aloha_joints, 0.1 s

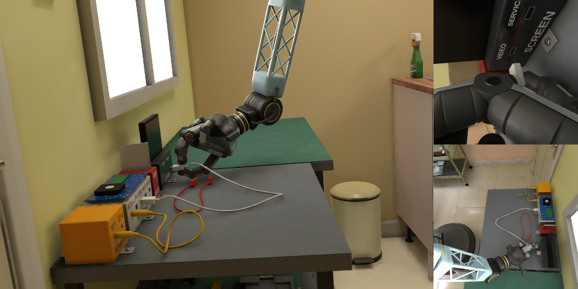R joints 40 77 2 86 121 58 14, 840 -364 863, 91 21 -36, -35 -9 -93, 4, tips 0 2 163, 30 -53 59, 0 29 178, -30 -54 58. Torso joints 679. Camera 1006 782 1126, -22 -96 -20, -97 24 -10
[0.696, 1.342, 0.031, 1.498, 2.110, 1.009, 0.244, 0.02, 0.000, 0.002, 0.163, 0.030, -0.053, 0.059, 0.000, 0.029, 0.178, -0.030, -0.054, 0.058, 0.679]

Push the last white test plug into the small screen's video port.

[0.706, 1.359, 0.039, 1.482, 2.103, 1.031, 0.253, 0.00, 0.000, 0.011, 0.156, 0.030, -0.052, 0.057, 0.000, 0.013, 0.174, -0.030, -0.053, 0.055, 0.679]
